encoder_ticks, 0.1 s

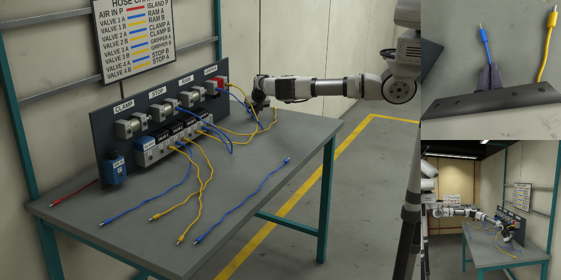R joints -18 85 101 71 -83 -48 -13, 912 -254 17, 36 -34 -87, -68 -73 0, 4. Torso joints 665. Base. Camera -38 1476 769, 52 -75 -41, -83 -56 -4
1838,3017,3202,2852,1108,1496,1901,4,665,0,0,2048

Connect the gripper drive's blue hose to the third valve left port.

1841,3016,3202,2849,1107,1496,1902,25,665,0,0,2048
